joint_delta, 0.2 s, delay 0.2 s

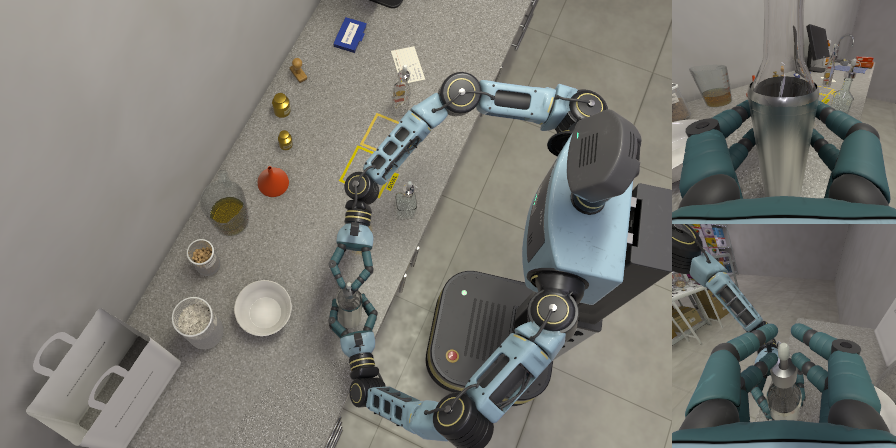R joints 95 2 -116 66 24 36 161, 494 231 1220, -10 97 -21, 99 10 0, 13, tips 19 -14 131, 19 15 131, -19 16 131, -19 -15 131. L joints 75 65 -125 82 -146 -60 -57, 491 234 1058, 42 -91 -6, -91 -42 1, 51, tips 19 33 130, 19 -35 131, -19 -35 131, -19 33 131. Torso joints 865. Camera 390 652 2669, 11 -36 -93, -97 -25 -2

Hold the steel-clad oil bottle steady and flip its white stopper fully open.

R493498500497499498495487t500508500i500493500m500494500r500504500 L499500500499500499500485t500473491i500543483m500543483r500459483
